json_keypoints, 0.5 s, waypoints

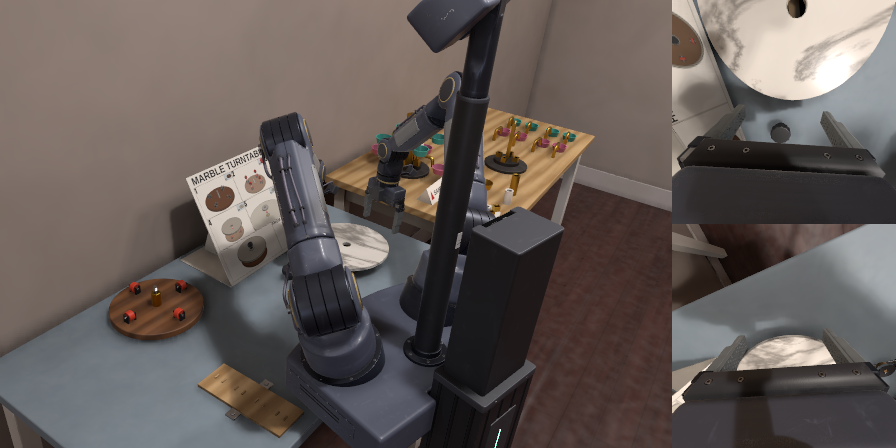R 467 -390 72, 0 7 -100, -100 4 0, 110. L 476 -123 79, 0 -7 -100, -100 3 0, 110. Base. Camera -565 805 963, 62 -61 -50, -67 -74 7
{"right": {"points": [467.2, -399.0, 191.8, 532.1, -392.9, 71.8, 402.2, -388.1, 72.3]}, "left": {"points": [475.9, -114.9, 198.4, 410.6, -120.7, 78.7, 540.5, -124.8, 78.6]}, "base": [0.0, 0.0, 0.000]}

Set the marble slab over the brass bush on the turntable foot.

{"right": {"points": [467.1, -398.9, 191.8, 532.0, -392.8, 71.9, 402.1, -388.0, 72.4]}, "left": {"points": [475.8, -116.0, 192.1, 410.6, -121.5, 72.4, 540.5, -126.5, 72.4]}, "base": [0.0, -0.2, 0.000]}
